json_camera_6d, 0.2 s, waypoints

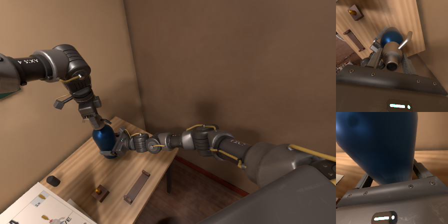R -316 166 772, -93 10 34, 18 -70 69, 96. L -310 36 639, 0 71 71, -34 -67 66, 52. Base. Camera 741, 0 -70 -71
{"right": {"position": [-0.316, 0.166, 0.772], "rotation": [-0.308, -0.709, -0.635, 0.181, -0.698, 0.693], "gripper": 0.096}, "left": {"position": [-0.310, 0.036, 0.639], "rotation": [-0.940, 0.241, -0.243, -0.342, -0.665, 0.664], "gripper": 0.052}, "base": [0.000, 0.000, 0.000]}

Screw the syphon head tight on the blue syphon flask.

{"right": {"position": [-0.316, 0.166, 0.771], "rotation": [-0.305, -0.710, -0.635, 0.181, -0.698, 0.693], "gripper": 0.086}, "left": {"position": [-0.310, 0.036, 0.640], "rotation": [-0.974, -0.163, 0.155, 0.225, -0.690, 0.688], "gripper": 0.042}, "base": [0.000, 0.000, 0.000]}
